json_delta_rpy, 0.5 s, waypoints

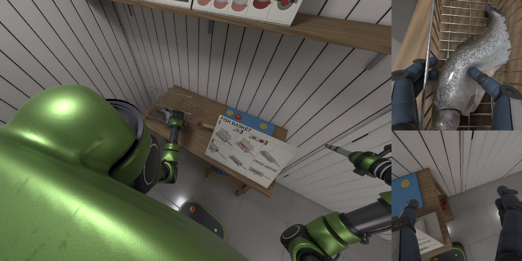R 625 -321 1242, 66 -11 -74, -17 -99 0, 126, tips 0 -75 146, 12 74 147, -12 74 147. L 487 604 938, -13 56 -82, 97 26 2, 50, tips 0 28 143, 12 -39 147, -12 -39 147. Base. Camera 90 43 1733, 46 35 -82, 60 -80 0

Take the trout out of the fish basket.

{"right": {"position": {"x": 0.9, "y": 0.5, "z": -0.4}, "thumb": {"thumb_x": 0.0, "thumb_y": 0.1, "thumb_z": 0.0}, "index": {"index_x": 0.0, "index_y": -0.1, "index_z": 0.0}, "middle": {"middle_x": 0.0, "middle_y": -0.1, "middle_z": 0.0}}, "left": {"position": {"x": 0.2, "y": -0.6, "z": 0.1}, "rotation": {"roll": -0.2, "pitch": 0.0, "yaw": -0.3}, "grip": 0.37, "thumb": {"thumb_x": 0.0, "thumb_y": 10.2, "thumb_z": 1.9}, "index": {"index_x": 0.0, "index_y": 2.3, "index_z": -1.0}, "middle": {"middle_x": 0.0, "middle_y": 2.2, "middle_z": -1.0}}}
